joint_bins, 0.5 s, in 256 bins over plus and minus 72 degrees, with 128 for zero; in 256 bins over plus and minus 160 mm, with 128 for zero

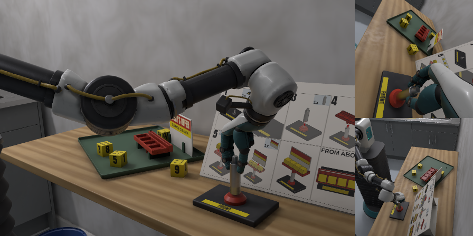R joints 51 42 49 65 -104 -83, 497 -504 105, -1 0 -100, 42 91 0, 17, tips 15 30 124, 25 62 126, 6 61 125, -10 43 56, -22 41 51. Torso joints 389. Base. Camera -182 -928 424, 73 64 -25, 65 -76 -4

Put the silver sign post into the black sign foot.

105 137 157 142 147 164 5 129 128 129 128 128 128 128 128 128 128 128 128 128 128 128 128 128 128 128
